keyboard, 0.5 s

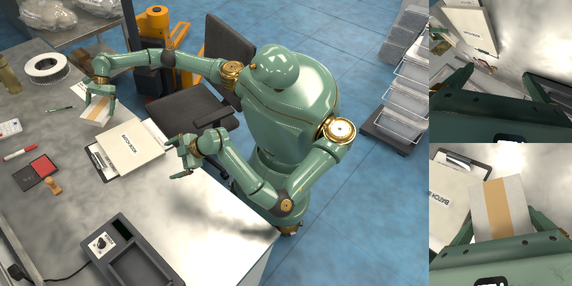R -516 922 976, -17 82 -55, -96 -1 28, 105. L -154 829 628, -75 64 13, 20 41 -89, 110. Camera 987, 0 76 65, 100 0 0

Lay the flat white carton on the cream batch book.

R> d73 r1 s79 e17 x10
